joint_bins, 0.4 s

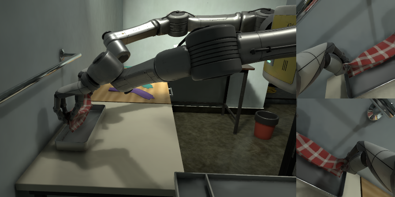R joints 86 29 -91 48 -116 41 -125, 868 -75 100, 18 0 -98, 98 1 18, 0, tips 17 39 135, 22 55 136, 6 51 135, -11 52 132. L joints 78 38 -92 73 41 -47 81, 865 147 99, 17 1 -99, -99 -2 -17, 0, tips 17 -43 133, 26 -58 136, 7 -57 136, -11 -51 132. Torso joints 700. Base. Camera 578 839 438, 2 -94 -35, -100 -3 3

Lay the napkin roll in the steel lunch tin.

124 124 127 122 127 124 127 0 128 128 128 128 128 128 128 128 128 128 128 128 123 124 128 123 124 131 129 0 128 128 128 128 128 128 128 128 128 128 128 128 128 128 128 128
